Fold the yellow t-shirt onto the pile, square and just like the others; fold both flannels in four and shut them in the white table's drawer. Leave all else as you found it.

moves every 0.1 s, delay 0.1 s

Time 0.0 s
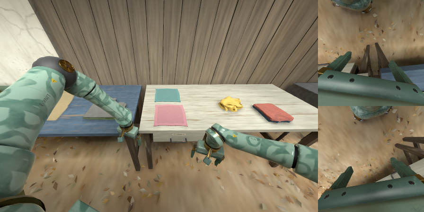C538 R560641315500600501406500533110e604559264 L457642344500600501405500533110e426525321 E520538

hold
L499499500
L496497500500499501500
L492494501500496502500
R500499499 L486490501500494503500
L479485501500492504500
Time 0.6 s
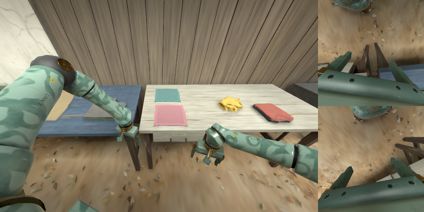C538 R560641316500600501406500533110e604559264 L455640345499600500405499530110e426524321 E520538

L474481500500489504500e484484492
L470478498499487505500e481483490
L467476496498485506500e479483488
L464474492498482506500e477481485
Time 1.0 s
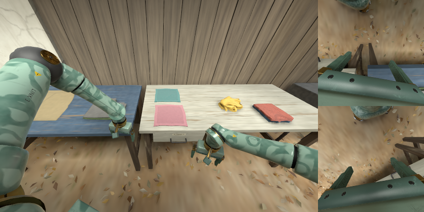C538 R560641316500600501406500533110e604560264 L443632345492600499401492513110e417515317 E520538

L463471488498480506500e476478482
L463470482497479506500e474479479
L464471476495478505500e471482476
L468472470494476504500e469485473
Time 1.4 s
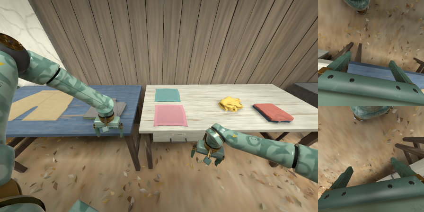C538 R560641316500600501406500533110e604559264 L429621340486599493402486488110e409508310 E520538

L473474464493476504500e469488471
L479476459491476503500e468493469
L485479457490478501500e467498468
L491482458490481499500e468504468
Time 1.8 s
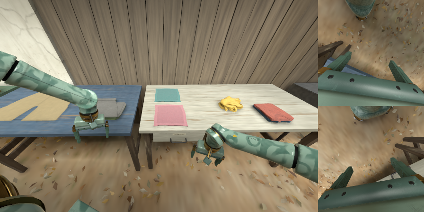C538 R560641315500600501406500533110e604559264 L417610325487597478413479456110e395503297 E520538

L495486462491485497500e469510468
L499491469493490495500e470517470
L502496478496495493500e473522473
L504501487498500492500e475529477
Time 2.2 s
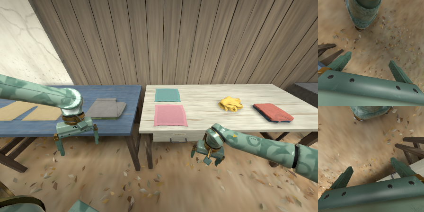C538 R560641315500600501406500533110e604559264 L415604310499594465423477440110e381507283 E520538

L507505494500504491500e479535482
L510508501502507491500e483537487
L515509505504510491500e489538494
L520508507505512491500e494538500
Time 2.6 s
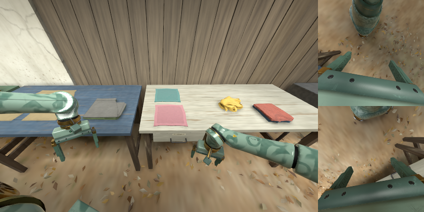C538 R560641315500600501406500533110e604559264 L418606307511593466417489445110e371525275 E520538

L524507509505514492500e498538506
L526506512506515493500e503534511
L528504514506516494500e505531515
L530501515507517495500e509526519
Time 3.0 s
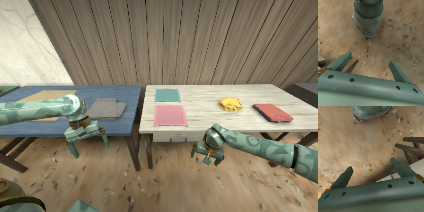C538 R560641315500600501406500533110e604559264 L428609311515594470407503464110e372540279 E520538

L529497516508518496500e512519521
L529495517508518497500e514515523
L527493517508517499500e515512523
L526491517509516500500e516507523
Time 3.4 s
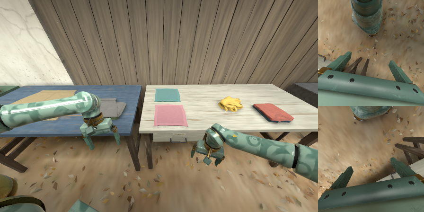C538 R560641315500600501406500533110e604559264 L439609317513596476401510487110e376546286 E520538

L523490516509516501500e516503522
L521489516509515501500e517500521
L519488514508513502500e514497518
L516488513508511502500e514495516
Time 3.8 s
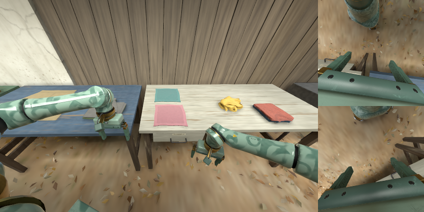C538 R560641315500600501406500533110e604559264 L449605324507599486401509512110e383548296 E520538

L513489511508510503500e512495514
L511490510506509503500e511496512
L509491508505507502500e508494509
L507493506504505501500
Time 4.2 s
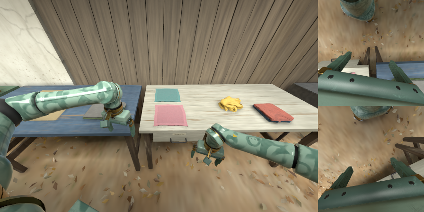C538 R560641315500600501406500533110e604559264 L456600330501600496404503529110e389545303 E520538

L504495504503503501500
L502497502502502501500
hold
hold
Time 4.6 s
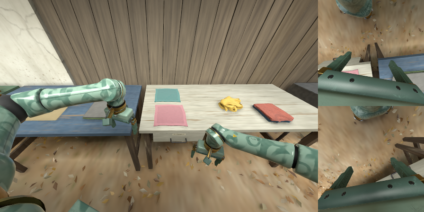C538 R560641315500600501406500533110e604559264 L457598331500600500406500533110e391545304 E520538

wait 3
R499499499
R497499498500502502500
R495498497499504504500
R494498496498505506500e503498498
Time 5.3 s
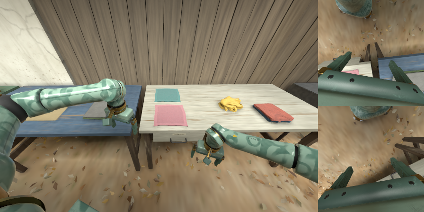C538 R560641315498600500406498535110e604560264 L457598331500600500406500534110e391545304 E520538

R491497495497507507500e503496499
R488495494497509509500e505496497
R486494493496511511500e506497496
R485491493495514513500e507497495
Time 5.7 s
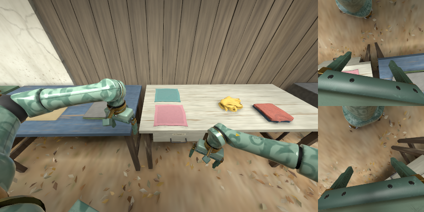C538 R556639313488599498411490544110e606558263 L457598331500600500406500533110e391545304 E520538

R482489493494516515500e508497494
R480485494494518516500e508497493
R479482495493520517500e509497492
R479478496491522519500e510496492
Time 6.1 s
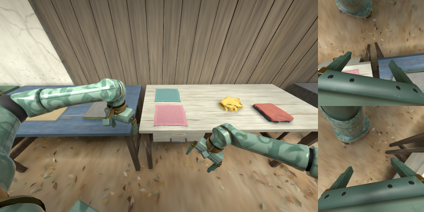C538 R547634310464593496430476567110e610557260 L457598331500600500406500533110e391545304 E520538

R478475499489524520500e510496492
R479470503488526521500e510496491
R481466506486528522500e511496489
R485463509484529523500e511495488
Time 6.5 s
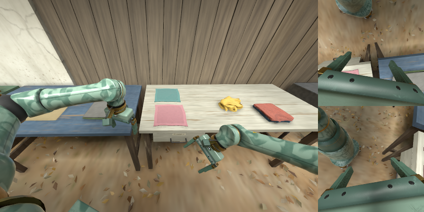C538 R538622311437577500468473591110e614555256 L457598331500600500406500534110e391545304 E520538

R489461513483531524500e512495487
R494458517481532525500e512495486
R500457521479533526500e512496486
R506457524477534527500e512495485
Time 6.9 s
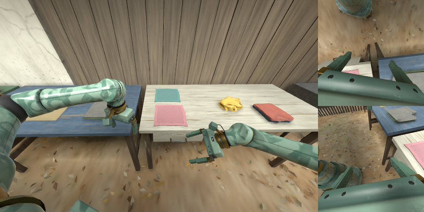C538 R535605317417553518520497598110e619552251 L457598331500600500406500533110e391545304 E520538

R513459526475535528500e511496485
R521461528473535529500e511495484
R528466527472534530500e511496483
R534472526470534531500e510496483
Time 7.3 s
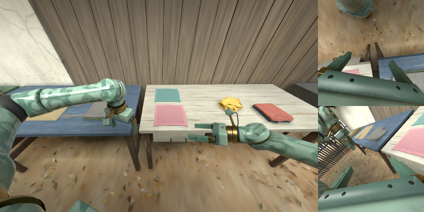C538 R542589329417530547555547569110e624549244 L457598331500600500406500533110e391545304 E520538

R539479524469534531500e510496482
R542485520469533531500e509496483
R546492517466535533500
R548500515464538534500
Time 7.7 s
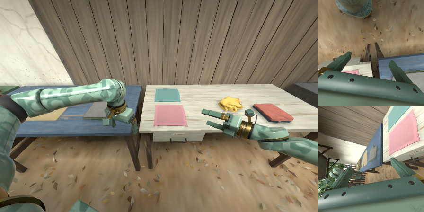C538 R559581338436523573542590509110e628547237 L457598331500600500406500534110e391545304 E520538

R547508510463540534500
R544515501464539533500e504499489
R540519492465539533500
R536521484466539531500
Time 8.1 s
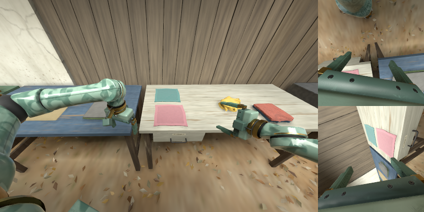C538 R576584341464538585490589456110e630547233 L457598331500600500406500533110e391545304 E520538

R530522475467537529500
R525521469469536526500e503497492
R520520464471534522500e503500491
R515518460472533519500e503501491
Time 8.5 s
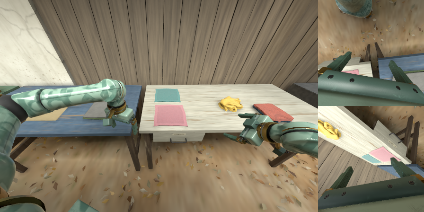C538 R591594329488570571424539449110e632546227 L457598331500600500406500534110e391545304 E520538

R511515458474531517500e502498493
R508511457476528514500e502498492
R506507458477526510500e502499493
R505505459479523508500e501499495
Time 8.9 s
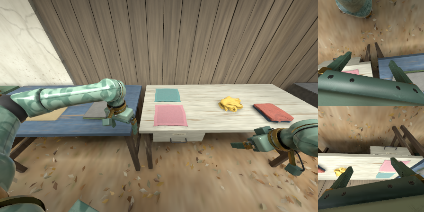C538 R595600313495587548403507476110e632545224 L457598331500600500406500534110e391545304 E520538

R504502461480521506500e501499495
R503499465482518504500e501499496
R503498468485516502500e501499496
R503498471487514501500e501499496
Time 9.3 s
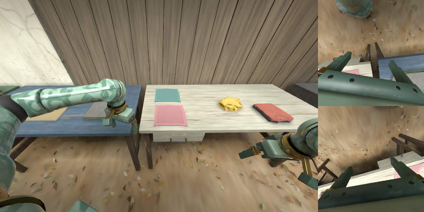C538 R597601295498598521401495511110e633545220 L457598331500600500406500533110e391545304 E520538

R502497475488511501500e501499497
R502496479490509500500e500499499
R502496483492508499500e500500499
R502497487494506499500
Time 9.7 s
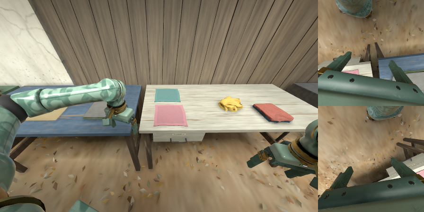C538 R598599285499600506404498528110e633544219 L457598331500600500406500534110e390545304 E520538

R501498490496504500500
R500498494497502500500
R500499497
R500500499
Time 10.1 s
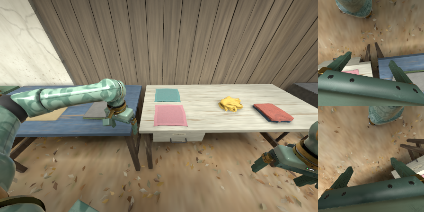C538 R599598281500600500406500533110e634544219 L457598331500600500406500533110e391545304 E520538

hold
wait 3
B501499501
B503497501
B505495502
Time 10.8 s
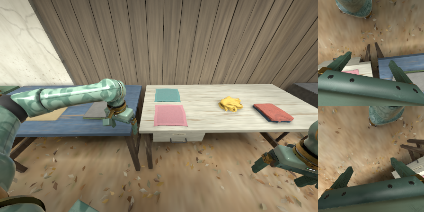C538 R599598281500600500406500533110e634544219 L457598331500600500406500534110e391545304 E520538

R501500500500501500500 B507493502
B509491503
B510490504
B511489505
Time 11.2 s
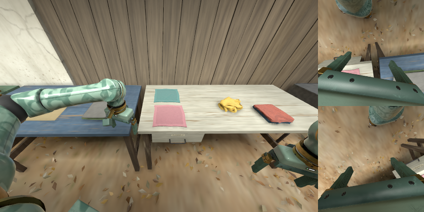C538 R599598281500600500406500534110e634544218 L457598331500600500406500534110e391545304 E520538

B513487505
B515485506
B516483506
B518482507
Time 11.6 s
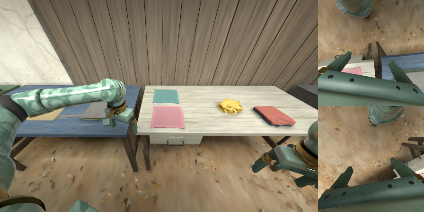C538 R599598281500600500406500534110e634544218 L457598331500600500406500534110e391545304 E520538

B519481508
B520480508
B521478508
B523477509
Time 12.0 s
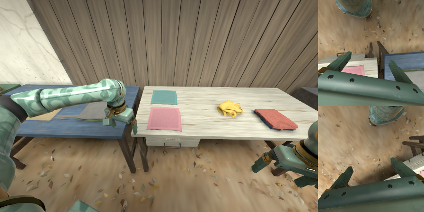C538 R599598281500600500406500534110e634544218 L457598331500600500406500533110e391545304 E520538

B524476509
B525475510
B526474510
B528473511
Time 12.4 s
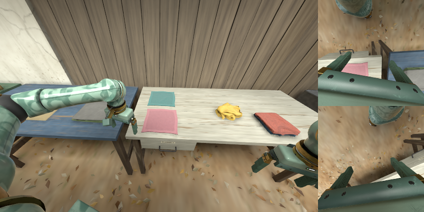C538 R599598281500600500406500534110e636544220 L457598331500600500406500533110e392545305 E520538

B529472511
B529471511
B529471511
B530470512
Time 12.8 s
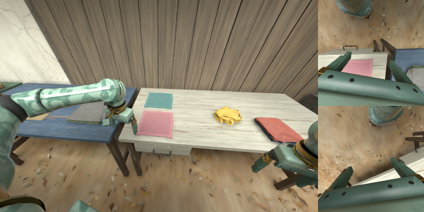C538 R599598281500600500406500534110e636544220 L457598331500600500406500533110e392545305 E520538

B531469512
B531469512
B531469512
B532469513
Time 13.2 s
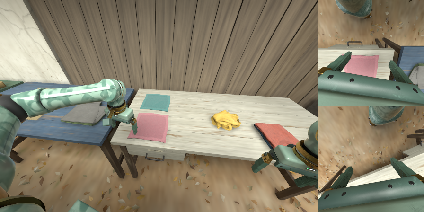C538 R599598281500600500406500534110e636544220 L457598331500600500406500533110e392545305 E520538

B532468513
B532468512
B532468512
B532468512
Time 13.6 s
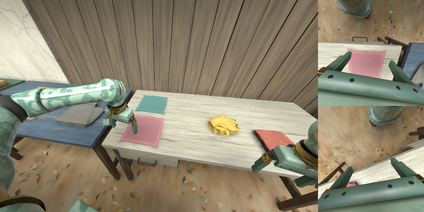C538 R599598281500600500406500534110e636544220 L457598331500600500406500534110e392545305 E520538

B531469513
B531469512
B531469512
B531470512
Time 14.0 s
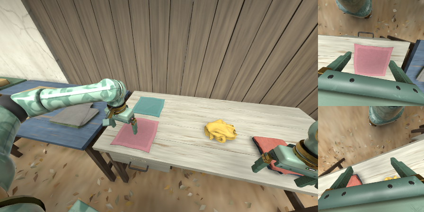C538 R599598281500600500406500534110e634544218 L457598331500600500406500533110e391545304 E520538

B530470512
B530470511
B529471511
B528473511
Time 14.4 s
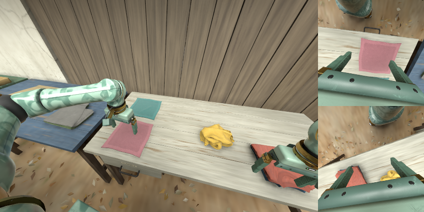C538 R599598281500600500406500534110e635544220 L457598331500600500406500534110e392545305 E520538

B527473511
B526474510
B525475510
B524476509
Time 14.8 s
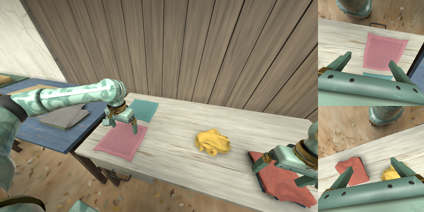C538 R599598281500600500406500534110e635544220 L457598331500600500406500534110e392545305 E520538

B523477509
B521479508
B520480508
B519481507
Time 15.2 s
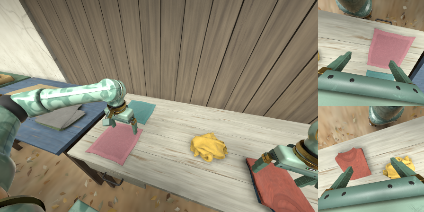C538 R599598281500600500406500534110e635544219 L457598331500600500406500533110e391545304 E520538

B517483507
B516484506
B514485506
B513487505
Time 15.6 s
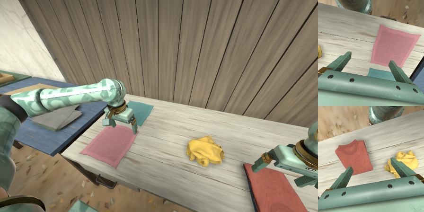C538 R599598281500600500406500534110e635544219 L457598331500600500406500533110e391545304 E520538

B511489505
B510491504
B508492503
B506494502
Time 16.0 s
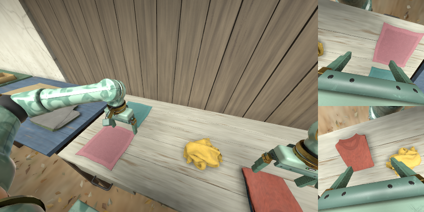C538 R599598281500600500406500534110e634544218 L457598331500600500406500533110e390545304 E520538

B504495502
B503497501
hold
hold
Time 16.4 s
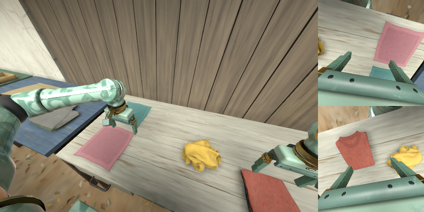C538 R599598281500600500406500534110e634544218 L457598331500600500406500533110e390545304 E520538

hold
hold
hold
E499501
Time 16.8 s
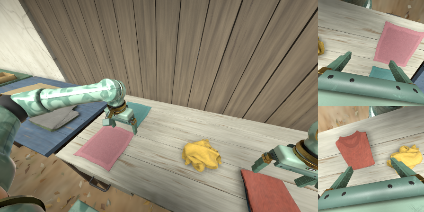C538 R599598281500600500406500534110e634544218 L457598331500600500406500534110e391545304 E520538

E484511
E458529
E434546
E425552
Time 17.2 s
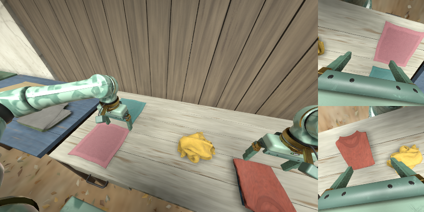C544 R591596295500600500402500521110e634542238 L444596326500600500402500521110e381542290 E512544

E440542
hold
hold
hold
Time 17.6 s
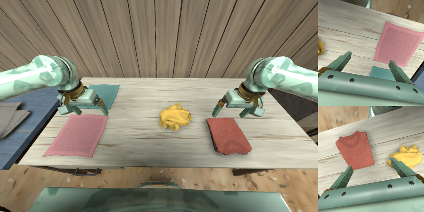C552 R575593314500600500400500501110e629539266 L425593315500600500400500501110e371540268 E501552

hold
hold
hold
R499500500500499500495
R496503504500493500500
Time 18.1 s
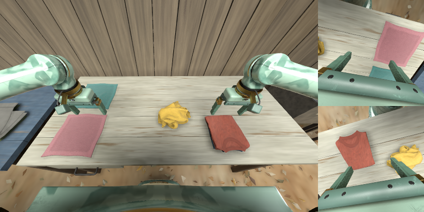C552 R575593315500600500400500500108e629539268 L424593315500600500400500500110e371539267 E500552

R492507509500488500495
R490508511500485500500
R490508511500484500495
R491508511501484500500
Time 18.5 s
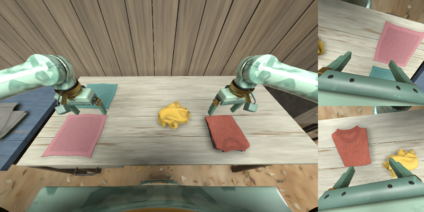C552 R571596320500600499402500479095e625541273 L424593315500600500400500500110e371539267 E500552

R491509511501484500495
R490508511500485500500
R490508511500485500495
R490508511501485501500
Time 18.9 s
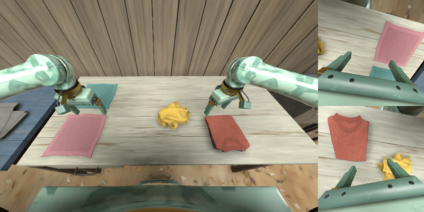C552 R567600325500600499410500457085e621545278 L424593315500600500400500500110e371539267 E500552

R490508511501484501495
R491508511501484500500
R491508511500485500495
R490508511500485500500
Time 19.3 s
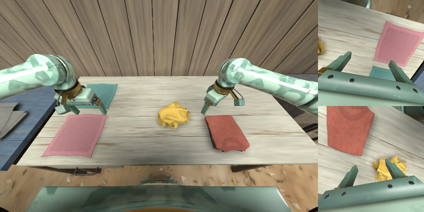C552 R563604329500600500421500439075e618547281 L424593315500600500400500500110e371539267 E500552

R490508511501484500495
R490508511501484500500
R490508511501485500495
R491508511501485500500
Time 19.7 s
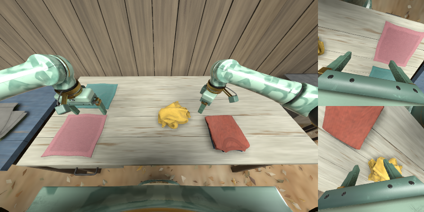C552 R558608335500600500439500421065e611552286 L424593315500600500400500500110e371539267 E500552

R491508510500485500495
R490508511500484500500
R490508511501484500495
R490508511501485500500
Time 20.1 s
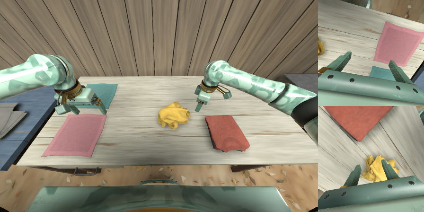C552 R555611339500600499457499410055e607554289 L424593315500600500400500500110e371539267 E500552

R490508511500485500495
R491508511500484500500
R491507510501485500500
R494504506501491501500
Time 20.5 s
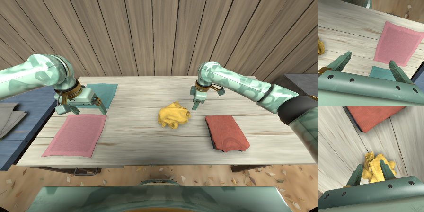C552 R551615344500600499479499402050e601557292 L424593315500600500400500500110e371539267 E500552

R498501502
hold
hold
R492514489500496500497
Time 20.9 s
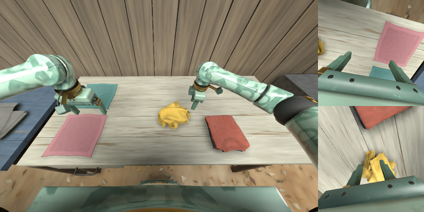C552 R550615345499600500484499401050e599558293 L424593315500600500400500500110e371539267 E500552

R484527478500493500500
R481531475500492500500
R484528479501493500500
R488527484501495500500
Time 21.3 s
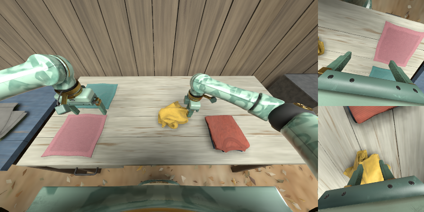C552 R543628336500600500495500400047e598566290 L424593315500600500400500500110e371539267 E500552

R492525489500497500500
R496523495
R499521499
R500519500
